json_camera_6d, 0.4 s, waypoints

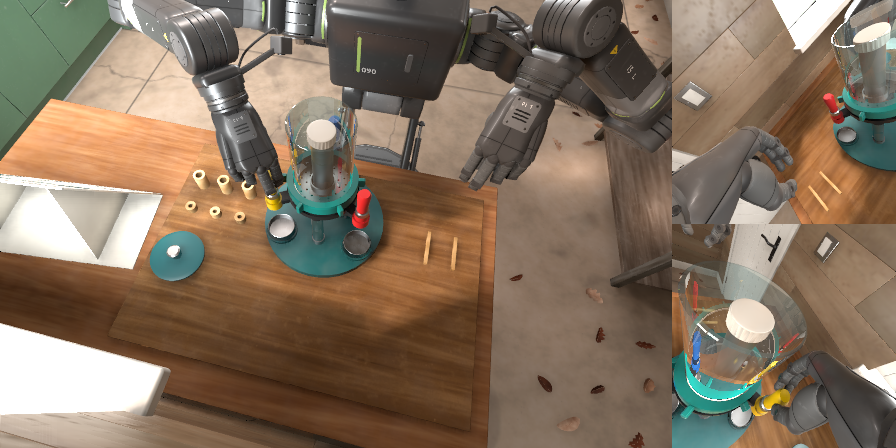R -117 -81 619, 0 42 91, 43 82 -38, 16, tips 15 30 124, 24 60 126, 6 61 125, -10 43 56, -22 42 51. L 224 -86 577, -1 45 89, 51 -77 39, 18, tips 15 -30 124, 24 -63 125, 6 -63 126, -10 -41 66, -21 -39 60. Base. Camera 755, 1 -45 -89
{"right": {"position": [-0.117, -0.081, 0.619], "rotation": [0.900, -0.395, 0.182, 0.435, 0.816, -0.380], "gripper": 0.016, "thumb": [0.015, 0.030, 0.124], "index": [0.024, 0.060, 0.126], "middle": [0.006, 0.061, 0.125], "ring": [-0.010, 0.043, 0.056], "little": [-0.022, 0.042, 0.051]}, "left": {"position": [0.224, -0.086, 0.577], "rotation": [-0.861, -0.461, 0.217, 0.509, -0.766, 0.392], "gripper": 0.018, "thumb": [0.015, -0.030, 0.124], "index": [0.024, -0.063, 0.125], "middle": [0.006, -0.063, 0.126], "ring": [-0.010, -0.041, 0.066], "little": [-0.021, -0.039, 0.060]}, "base": [0.000, 0.000, 0.000]}

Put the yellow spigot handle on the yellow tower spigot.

{"right": {"position": [-0.118, -0.087, 0.608], "rotation": [0.900, -0.392, 0.188, 0.435, 0.812, -0.390], "gripper": 0.021, "thumb": [0.015, 0.027, 0.124], "index": [0.024, 0.064, 0.126], "middle": [0.006, 0.064, 0.125], "ring": [-0.010, 0.043, 0.056], "little": [-0.022, 0.042, 0.051]}, "left": {"position": [0.135, -0.078, 0.569], "rotation": [-0.767, -0.577, 0.280, 0.641, -0.683, 0.350], "gripper": 0.005, "thumb": [0.015, -0.037, 0.124], "index": [0.024, -0.057, 0.125], "middle": [0.006, -0.056, 0.126], "ring": [-0.010, -0.041, 0.065], "little": [-0.021, -0.039, 0.060]}, "base": [0.000, 0.000, 0.000]}
